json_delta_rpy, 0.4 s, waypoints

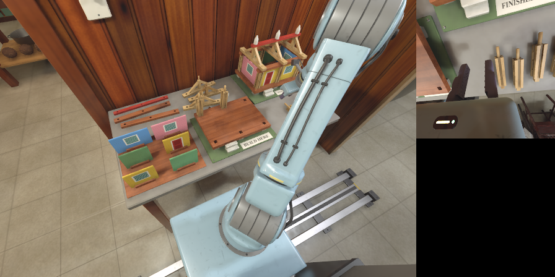R 412 -412 86, 38 0 -93, 0 -100 0, 30. Base. Camera 6 154 610, 53 -24 -81, -42 -91 0

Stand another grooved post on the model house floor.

{"arm": {"position": {"x": -21.5, "y": -42.6, "z": -45.3}, "rotation": {"roll": -0.1, "pitch": 22.2, "yaw": -0.4}}, "base": {"forward": 0.0, "left": 0.2, "turn_left": 0.0}}
